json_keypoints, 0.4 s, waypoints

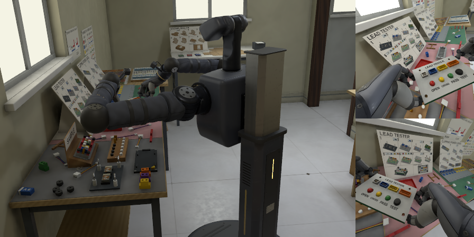R 513 126 156, -10 41 -91, 97 23 0, 29, tips 15 16 125, 15 78 125, 6 43 75, -10 40 66, -22 39 60. L 475 297 156, 8 -41 -91, -98 -21 0, 30, tips 15 -16 124, 15 -78 125, 6 -44 74, -10 -40 66, -22 -39 60. Base. Camera -883 954 659, 76 -55 -35, -60 -80 -4
{"right": {"points": [524.9, 77.7, 264.8, 489.0, 120.8, 155.8, 537.2, 132.0, 155.6], "thumb": [15.0, 16.1, 124.5], "index": [15.0, 77.7, 125.4], "middle": [6.3, 43.4, 74.7], "ring": [-9.7, 40.1, 66.1], "little": [-21.5, 39.1, 60.0]}, "left": {"points": [465.3, 346.2, 264.9, 451.0, 291.5, 156.2, 499.5, 301.8, 155.9], "thumb": [15.0, -16.2, 124.2], "index": [14.9, -77.8, 125.4], "middle": [6.2, -43.6, 74.2], "ring": [-9.7, -40.0, 66.5], "little": [-21.6, -39.1, 60.0]}, "base": [0.0, 0.0, 0.000]}

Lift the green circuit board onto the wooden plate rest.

{"right": {"points": [523.3, 79.8, 265.7, 487.1, 123.1, 156.9, 535.6, 134.6, 156.8], "thumb": [18.5, 16.0, 124.5], "index": [16.9, 77.7, 125.4], "middle": [6.0, 43.3, 74.4], "ring": [-9.8, 40.1, 65.4], "little": [-21.2, 38.4, 59.6]}, "left": {"points": [465.0, 344.2, 266.0, 450.6, 289.3, 157.3, 499.5, 299.4, 157.2], "thumb": [18.4, -16.0, 124.8], "index": [15.8, -77.9, 124.9], "middle": [6.2, -43.7, 74.6], "ring": [-9.7, -40.0, 66.6], "little": [-21.5, -39.1, 60.1]}, "base": [0.0, 0.0, -0.008]}
